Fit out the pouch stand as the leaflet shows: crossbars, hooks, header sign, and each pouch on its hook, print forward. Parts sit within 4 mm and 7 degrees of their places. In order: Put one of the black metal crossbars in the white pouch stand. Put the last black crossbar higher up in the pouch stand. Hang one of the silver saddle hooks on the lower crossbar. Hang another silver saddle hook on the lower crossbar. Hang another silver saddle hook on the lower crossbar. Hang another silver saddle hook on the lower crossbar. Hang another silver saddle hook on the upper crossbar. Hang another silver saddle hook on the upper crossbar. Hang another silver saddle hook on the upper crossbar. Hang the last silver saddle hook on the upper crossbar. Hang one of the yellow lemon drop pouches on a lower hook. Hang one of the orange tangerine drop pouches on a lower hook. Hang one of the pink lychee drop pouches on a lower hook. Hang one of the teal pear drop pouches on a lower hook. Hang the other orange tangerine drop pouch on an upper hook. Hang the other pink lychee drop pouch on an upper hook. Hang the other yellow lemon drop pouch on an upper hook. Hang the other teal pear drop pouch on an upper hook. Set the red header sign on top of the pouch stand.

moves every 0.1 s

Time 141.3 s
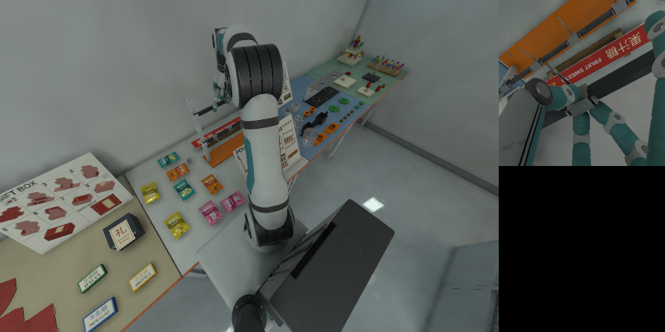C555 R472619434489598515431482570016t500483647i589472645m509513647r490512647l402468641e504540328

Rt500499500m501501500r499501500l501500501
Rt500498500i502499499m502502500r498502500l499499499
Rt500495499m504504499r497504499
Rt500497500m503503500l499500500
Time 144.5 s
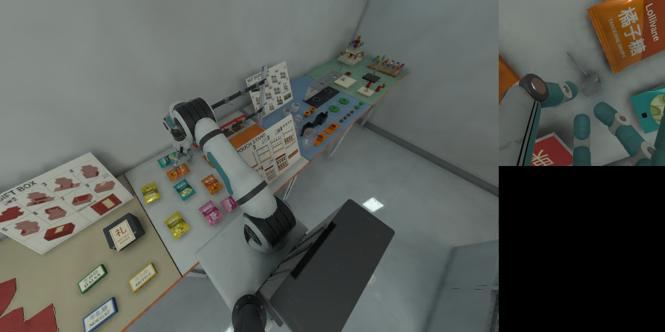C555 R409699409500600500427500568025t500479647i612464629m512517647r488517646l388464629e464578344

hold
R501499500
hold
R501499500
hold
R502499501
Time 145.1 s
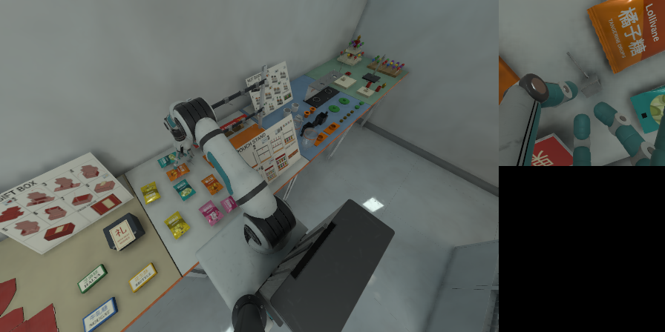C555 R409699409500600500427500568025t500479647i612464629m512517647r488517646l388464629e464578345

R502499501
hold
hold
R498502500500502500500
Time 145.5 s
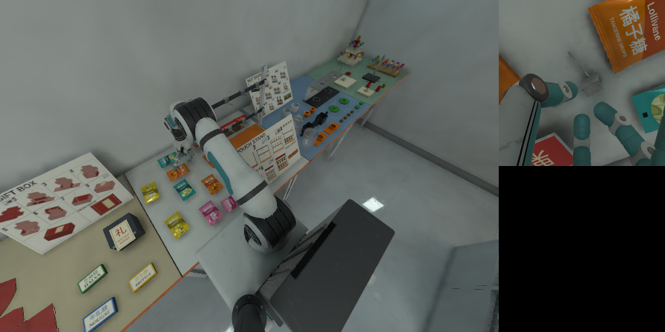C555 R409699409500600500427500568025t500479647i612464629m512517647r488517646l388464629e464578345

R494506499500503500500
R492511499500503500500
R493513499500503500500
R497514500
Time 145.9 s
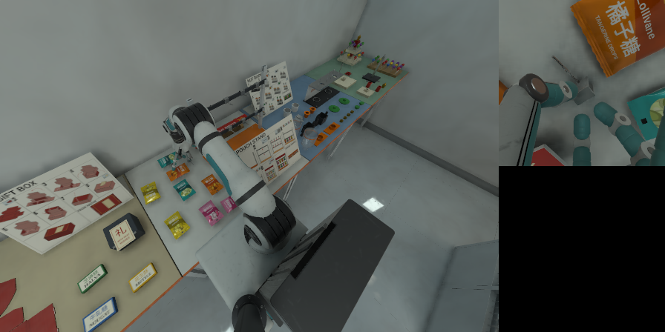C555 R406703409500600500430500571025t500479647i612464629m512517647r488517646l388464629e462583346

R500513500
R501510500
R501506500t500502500m499499500r501499500
Rt500505500m497496500r503496500
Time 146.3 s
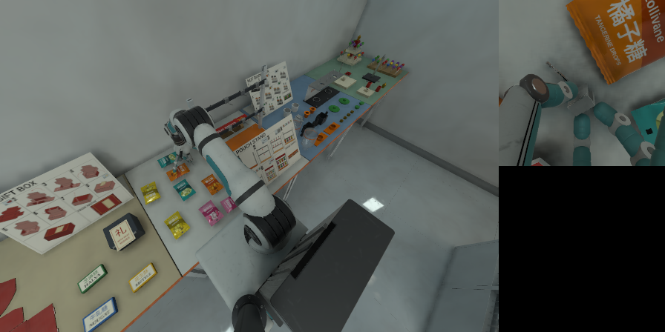C555 R405708409500600500430500572024t500481647i612464629m512516647r488516646l388464629e461586346

Rt500505500
Rt500505500m497496500r503496500
Rt500506500m497495500r503496500
Rt500501500m496495500r500499500
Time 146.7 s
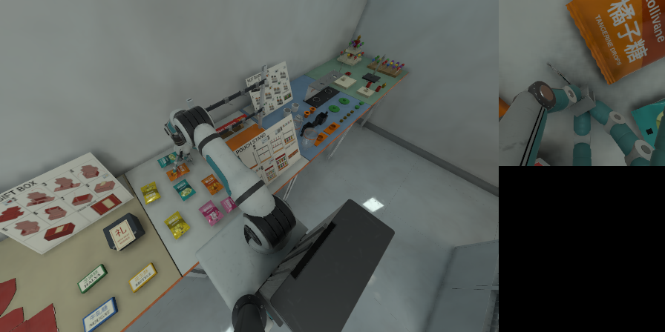C555 R405708409500600500430500572015t500485648i612464629m509513648r491513647l388464629e461586346

Rt500507496i499500501m496495497r503495497l501500501
R501500499t500513491i496501504m493491492r506490493l505501504
R501499499t500519488i494502505m492487490r509487491l506502505
R501494500t500517489i494502505l506502505
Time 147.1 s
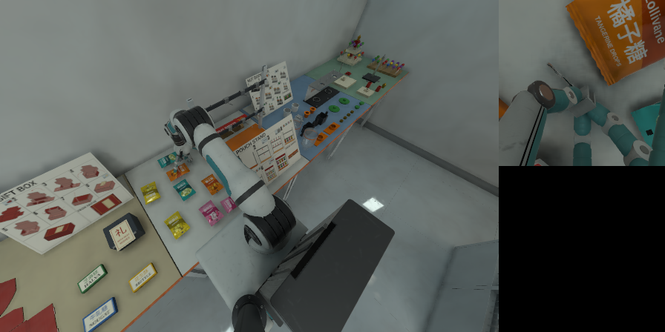C555 R405708409500600500430500572011t500487646i608465634m507512646r492512646l392465633e461586346

R501487500i494502505m494487492l506502505
R502476500i494502505r507488492l506502505
R503464501500499499500i494502504l506502504
R505451506500498498500i494502504m495487492l506502504
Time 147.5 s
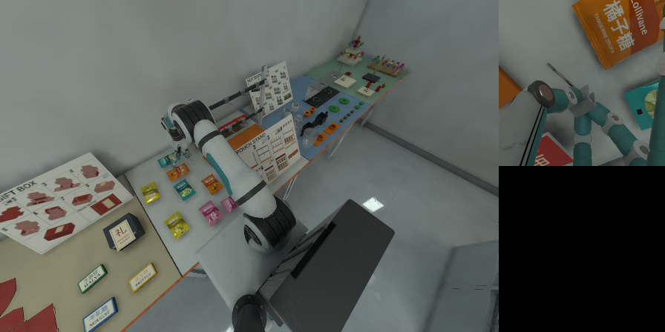C555 R406696410501600500430500571011t500487646i600467639m507512646r493512646l400467639e462580345

R508443509500498497500i494502504r506487492l506502504
R511438512500497497500i493502504l507502504
R512438513500497497500l507502504
R513438513501497497500
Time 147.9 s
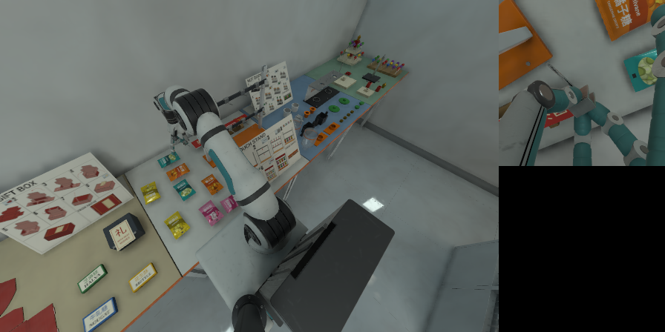C555 R410674414504600501427503568011t500486646i594469643m507512646r492512646l406469643e467570342

R514439513501497497500i497501502l504502502
R514438514502498498500
R514439513503498499500
R515439513504497499500
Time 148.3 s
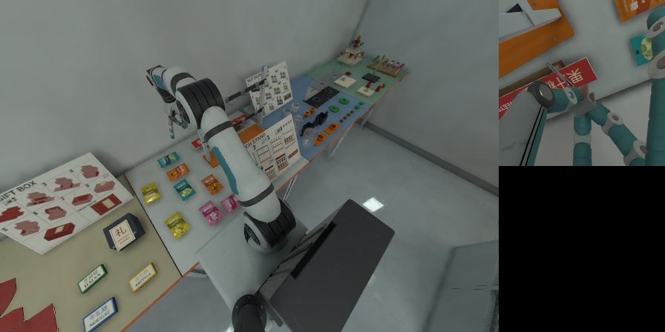C555 R416644421507600505424502565011t500486646i591470645m507512646r492512646l410471645e472562339

R517440513504495500500
R519441513503491502500i501500499m496486492r505487492l501500500
R523442511503488504500
R533447505501492507500
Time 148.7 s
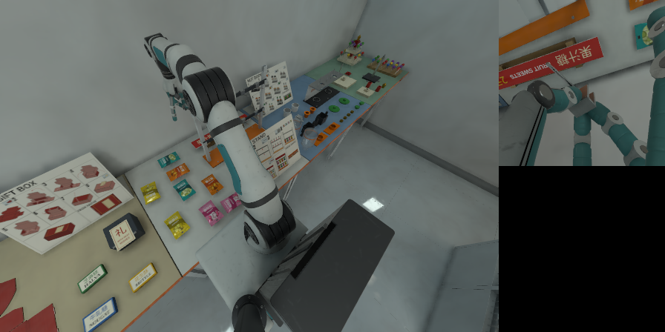C555 R424619426501599511416495555011t500486646i592470644m507511646r492511646l411471645e480554335

R542453497499499510500i498500501
R549464487499509511500
R553474478499517509500
R554483471500517507500
